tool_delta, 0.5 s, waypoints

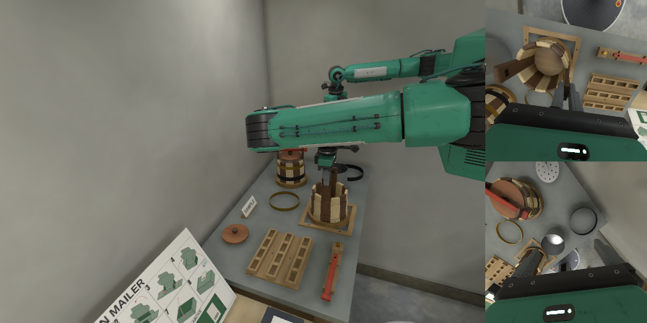R 408 429 1256, 1 100 1, 86 -1 50, 110. L 266 553 883, 0 100 0, -45 0 -89, 10. Base. Camera 770, -5 44 90, 99 11 0

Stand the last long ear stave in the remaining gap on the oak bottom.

R500499500500500500500 L500501519499500499490 B500500500
